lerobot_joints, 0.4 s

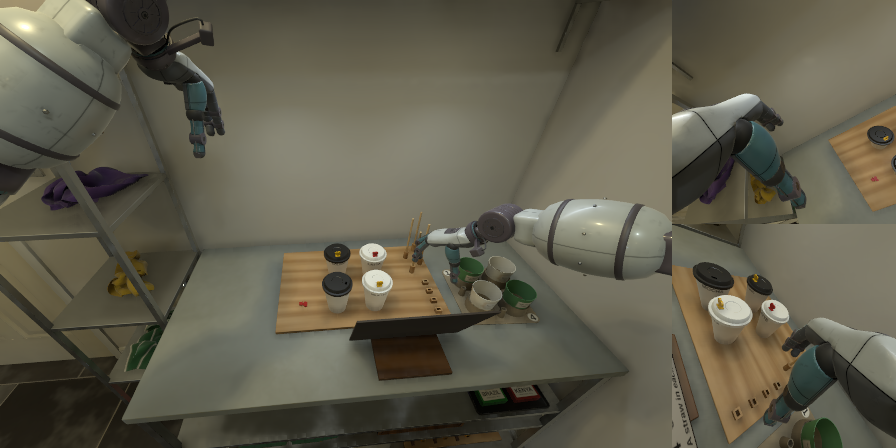R joints 93 68 -104 96 89 -33 -7, 694 -391 154, 0 -1 -100, 83 55 0, 109, tips 21 -7 154, 34 123 155, 10 122 155. L joints 90 39 -47 100 56 -103 43, 743 196 564, 0 0 -100, -100 0 0, 119, tips 22 14 152, 30 -130 154, 6 -130 154. Torso joints 552. Base. Camera 137 -11 748, 81 -10 -58, -12 -99 0
{"right_j1.pos": 93.4, "right_j2.pos": 67.6, "right_j3.pos": -103.7, "right_j4.pos": 95.6, "right_j5.pos": 89.2, "right_j6.pos": -33.2, "right_j7.pos": -7.4, "right_grip.pos": 92, "right_thumb_x.pos": 21.3, "right_thumb_y.pos": -7.0, "right_thumb_z.pos": 153.5, "right_index_x.pos": 34.0, "right_index_y.pos": 123.0, "right_index_z.pos": 154.6, "right_middle_x.pos": 9.6, "right_middle_y.pos": 122.5, "right_middle_z.pos": 154.8, "left_j1.pos": 90.1, "left_j2.pos": 38.9, "left_j3.pos": -46.6, "left_j4.pos": 100.0, "left_j5.pos": 55.9, "left_j6.pos": -103.1, "left_j7.pos": 42.9, "left_grip.pos": 100, "left_thumb_x.pos": 21.5, "left_thumb_y.pos": 13.6, "left_thumb_z.pos": 151.9, "left_index_x.pos": 29.9, "left_index_y.pos": -129.6, "left_index_z.pos": 153.6, "left_middle_x.pos": 5.8, "left_middle_y.pos": -130.1, "left_middle_z.pos": 154.5, "t1.pos": 552.4, "forward.pos": 0.0, "left.pos": 0.0, "turn_left.pos": 0.0}

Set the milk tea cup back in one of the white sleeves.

{"right_j1.pos": 94.2, "right_j2.pos": 63.2, "right_j3.pos": -103.5, "right_j4.pos": 102.7, "right_j5.pos": 76.4, "right_j6.pos": -35.1, "right_j7.pos": 9.4, "right_grip.pos": 92, "right_thumb_x.pos": 21.3, "right_thumb_y.pos": -7.7, "right_thumb_z.pos": 153.6, "right_index_x.pos": 33.9, "right_index_y.pos": 123.0, "right_index_z.pos": 155.3, "right_middle_x.pos": 9.6, "right_middle_y.pos": 122.7, "right_middle_z.pos": 154.8, "left_j1.pos": 90.1, "left_j2.pos": 38.9, "left_j3.pos": -46.6, "left_j4.pos": 100.0, "left_j5.pos": 56.0, "left_j6.pos": -103.1, "left_j7.pos": 42.9, "left_grip.pos": 100, "left_thumb_x.pos": 21.5, "left_thumb_y.pos": 13.6, "left_thumb_z.pos": 151.9, "left_index_x.pos": 29.9, "left_index_y.pos": -129.6, "left_index_z.pos": 153.6, "left_middle_x.pos": 5.8, "left_middle_y.pos": -130.1, "left_middle_z.pos": 154.5, "t1.pos": 551.7, "forward.pos": 0.1, "left.pos": 0.0, "turn_left.pos": 0.0}
